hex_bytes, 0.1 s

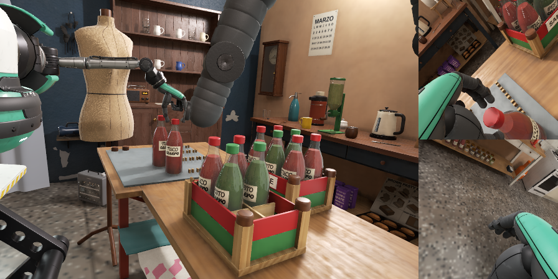R 58 9 121, -1 100 1, 100 1 -4, 96, tips 15 -12 123, 21 106 124, 4 106 125, -13 107 122, -28 104 102. L -121 144 1024, 3 100 0, -97 3 -24, 44, tips 15 -17 125, 23 -76 126, 6 -76 125, -10 -41 66, -21 -39 59. Base. Camera 368, 1 21 98, 100 -6 0

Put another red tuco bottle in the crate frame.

8008008008008008000008008008008008008008008008008008008008008008007FE80683D8008008008BC800800800800800800800800800800800800800800800800800800
